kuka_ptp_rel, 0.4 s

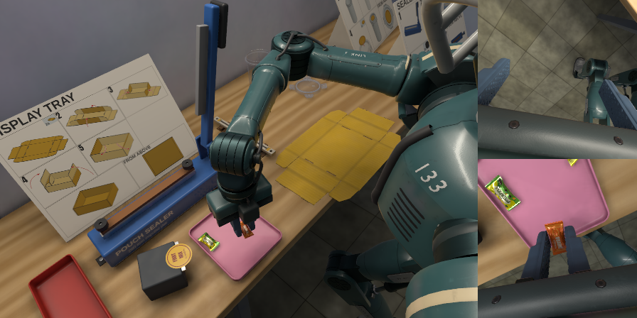R joints 97 7 -93 95 -83 88 -47, 389 53 85, 0 0 -100, -71 -71 0, 19. L joints 1 105 9 112 108 -94 24, 348 423 169, 0 0 -100, 0 -100 0, 110. Torso joints 312. Base. Camera 244 371 630, 28 -65 -71, -95 -30 -9

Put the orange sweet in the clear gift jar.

R: PTP_REL {A1 2.54, A2 16.15, A3 2.84, A4 15.15, A5 2.96, A6 2.63, A7 0.51}
R: GRIP(9.4)
L: PTP_REL {A1 0.08, A2 -0.04, A3 -0.04, A4 0.03, A5 -0.02, A6 -0.04, A7 0.02}
